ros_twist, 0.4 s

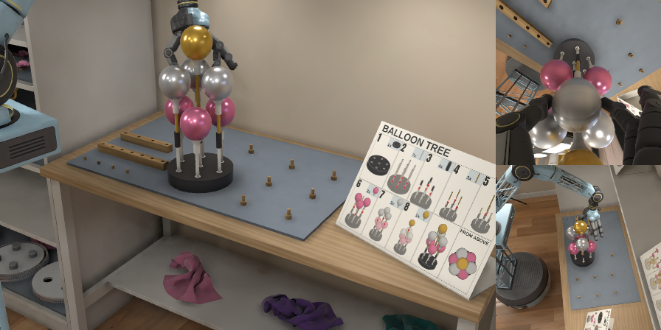R 742 50 332, -19 -34 -92, 76 -64 8, 83, tips 0 -57 176, 30 109 169, 0 49 178, -30 109 169. Camera -535 -1323 910, 67 61 -43, 68 -74 0

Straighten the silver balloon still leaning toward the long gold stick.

twist: {linear: {x: 0.011, y: -0.008, z: 0.005}, angular: {x: 0.06, y: 0.08, z: 0.00}}
gripper: {position: 0.081}
thumb: {thumb_x: 0.000, thumb_y: -0.003, thumb_z: 0.000}
index: {index_x: 0.000, index_y: 0.019, index_z: -0.012}
middle: {middle_x: 0.000, middle_y: 0.005, middle_z: 0.000}
ring: {ring_x: 0.000, ring_y: 0.019, ring_z: -0.014}
